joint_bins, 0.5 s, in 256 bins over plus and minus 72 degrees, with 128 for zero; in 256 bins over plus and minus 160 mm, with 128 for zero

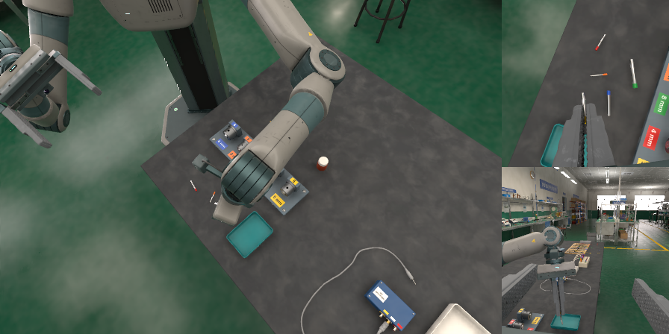R joints 40 20 -13 140 -129 75 21, 574 -50 364, 65 76 -7, 75 -65 -14, 128. L joints 72 34 -56 76 -92 102 -71, 690 218 115, -11 -31 -94, -94 35 0, 5. Torso joints 653. Camera 891 339 793, -40 -7 -91, 1 100 -8

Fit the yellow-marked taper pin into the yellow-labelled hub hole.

129 128 128 128 128 128 128 255 148 138 96 153 118 129 144 0 126
